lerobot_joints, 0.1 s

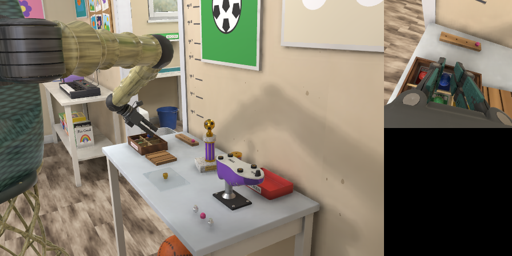R joints 88 0 57 70 53 76 121, 921 93 841, 59 -39 -71, -55 -83 0, 23. Torso joints 749. Base. Camera -407 -877 1344, 84 46 -29, 48 -88 -3
{"j1.pos": 87.6, "j2.pos": -0.3, "j3.pos": 57.5, "j4.pos": 70.3, "j5.pos": 53.4, "j6.pos": 76.2, "j7.pos": 121.1, "grip.pos": 20, "t1.pos": 748.7, "forward.pos": 0.0, "left.pos": 0.0, "turn_left.pos": 0.0}

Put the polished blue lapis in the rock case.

{"j1.pos": 87.4, "j2.pos": -0.2, "j3.pos": 57.3, "j4.pos": 69.8, "j5.pos": 53.1, "j6.pos": 75.7, "j7.pos": 121.0, "grip.pos": 0, "t1.pos": 748.7, "forward.pos": 0.1, "left.pos": 0.0, "turn_left.pos": 0.0}
